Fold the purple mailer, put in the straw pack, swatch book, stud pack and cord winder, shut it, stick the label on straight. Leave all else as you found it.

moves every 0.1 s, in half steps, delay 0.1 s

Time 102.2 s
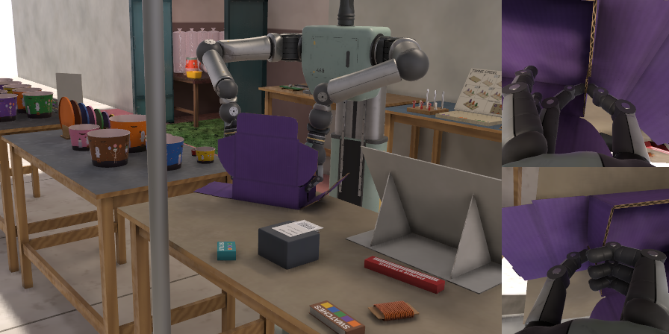C515 R491648754514597480589478459000t500500645i523511608m500512608r477511608e460545833 L545644720480597485588511454000t500510644i523422645m500495645r477421645e623544711

R495518496514500495500i500499502
R497516500512502497500
R500514503510502497500
R499514504506500499500
hold
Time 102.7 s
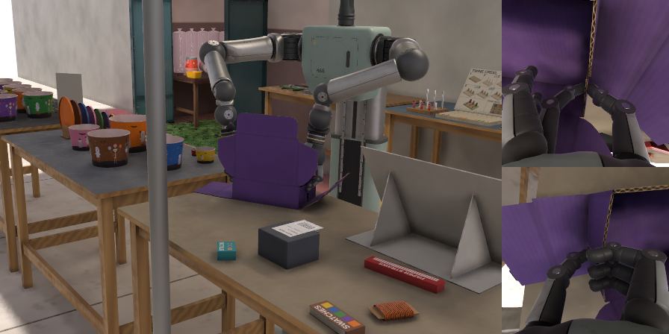C515 R490649753519598489588478457000t500500645i523511608m500512608r477511606e464546826 L545644720480597485588511454000t500510644i523422645m500495645r477421645e623544711

Rr500499502
hold
Ri500499503
Rr500499503 L500500500
hold
Rr500499504
Rr500500504
Rr500500504 L500500500
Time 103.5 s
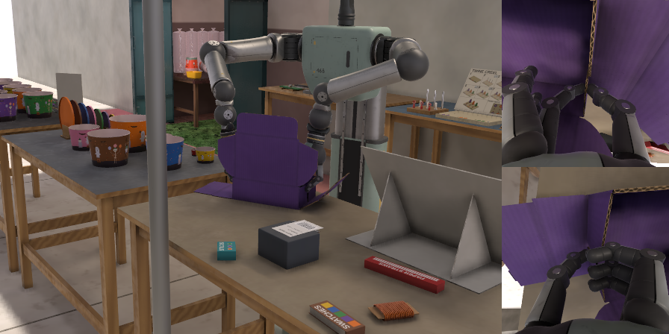C515 R490649753519598489588478458000t500500645i523511609m500512608r477510607e464546826 L545644720480597485588511454000t500510644i523422645m500495645r477421645e623544711

hold
Rr500500504
R499514504504502501500i500500501
Lm500520489r500501500
Lt500493497m500510495
Rr500501504 Lt500501500m500501500r500499500
Lm500499500r500499500
Lt500501500
Lt500501500
Ri500500501 Lt500501500m500499500
Ri500500501 Lt500506500i500497499m500494500r500497499
Ri500500499 Lt500511500i500487493m500487500r500487493
Ri500500499r500501505 Lt500513501i500484491m500485501r500487492
